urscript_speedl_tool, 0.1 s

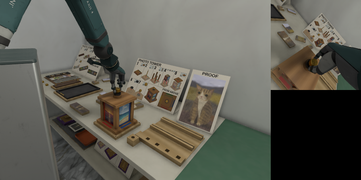R -73 326 774, 0 100 -2, 53 2 85, 17, tips 15 24 125, 16 67 125, 7 44 70. Base. Camera 535, 2 39 92, 100 -5 0

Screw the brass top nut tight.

speedl(in_tool([0.000, 0.000, 0.000, 0.00, 0.00, 0.00]), a=5)
rq_move(202)
set_thumb([-0.056, 0.012, 0.000])
set_index([0.051, -0.010, 0.000])
set_middle([0.000, 0.000, 0.000])
set_base([0.000, 0.000, 0.00])
